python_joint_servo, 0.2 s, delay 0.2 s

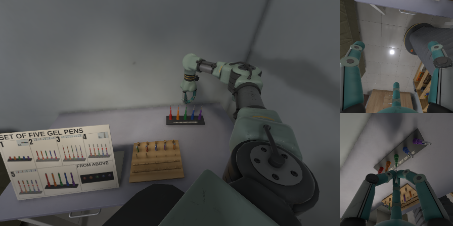R joints 85 69 -92 64 122 -100 -130, 478 -601 168, 0 0 -100, -91 41 0, 3, tips 0 -9 146, 8 4 146, -9 5 146. L joints 110 58 -81 126 -114 131 -67, 359 268 370, 0 1 -100, 0 -100 -1, 142, tips 0 82 147, 71 -41 147, -71 -41 147. Torso joints 376. Base. Head -45 42. Camera 85 -60 667, 52 -52 -67, -71 -71 0
right.servo_j([1.492, 1.198, -1.606, 1.110, 2.133, -1.750, -2.271])
right.gripper.move(0.003)
right.move_thumb(0.000, -0.009, 0.146)
right.move_index(0.008, 0.004, 0.146)
right.move_middle(-0.009, 0.005, 0.146)
left.servo_j([1.920, 1.018, -1.422, 2.198, -1.991, 2.288, -1.164])
left.gripper.move(0.142)
left.move_thumb(0.000, 0.082, 0.147)
left.move_index(0.071, -0.041, 0.147)
left.move_middle(-0.071, -0.041, 0.147)
torso.move(0.376)
base.move(0.000, 0.000, 0.000)
head.move(-0.783, 0.734)

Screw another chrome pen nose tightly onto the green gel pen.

right.servo_j([1.401, 1.186, -1.564, 1.088, 2.098, -1.684, -2.585])
right.gripper.move(0.000)
right.move_thumb(0.000, 0.004, 0.139)
right.move_index(-0.007, -0.005, 0.136)
right.move_middle(0.009, -0.006, 0.134)
